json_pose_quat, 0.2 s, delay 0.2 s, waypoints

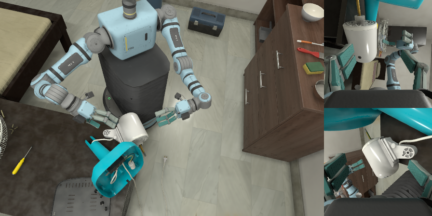R 426 -342 157, 54 47 -70, -53 -46 -72, 119. L 500 -127 129, -21 -96 -17, -2 -17 98, 96. Camera 805 -392 966, -36 32 -88, 54 83 9
{"right": {"position": [0.426, -0.342, 0.157], "rotation": [0.353, -0.839, 0.381, -0.161], "gripper": 0.119}, "left": {"position": [0.500, -0.127, 0.129], "rotation": [0.639, 0.762, -0.073, -0.075], "gripper": 0.096}}

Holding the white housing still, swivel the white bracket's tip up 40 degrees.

{"right": {"position": [0.426, -0.342, 0.126], "rotation": [0.350, -0.841, 0.378, -0.166]}, "left": {"position": [0.500, -0.128, 0.098], "rotation": [0.638, 0.763, -0.073, -0.073]}}
